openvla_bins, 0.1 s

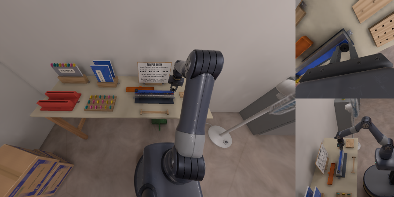R 214 -75 825, 0 62 79, 94 27 -21, 27. Base. Head 0 52. Camera 723, 0 -62 -79

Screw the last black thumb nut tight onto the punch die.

128 129 129 128 128 128 40 128 128 128 128 128
